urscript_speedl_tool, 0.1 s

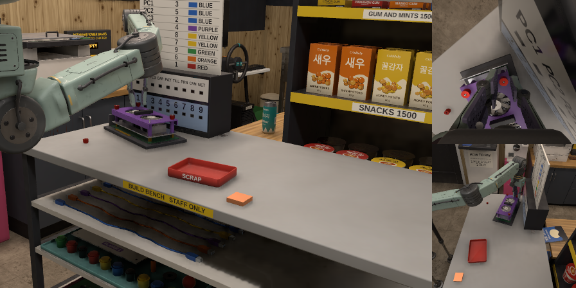R -238 307 1500, 3 100 4, 95 -4 32, 22. Base. Camera 400, 1 29 96, 100 -4 0

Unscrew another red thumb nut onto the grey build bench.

speedl(in_tool([-0.001, -0.003, -0.002, 0.04, -0.02, 2.19]), a=5)
rq_move(207)
set_base([0.000, 0.000, 0.00])
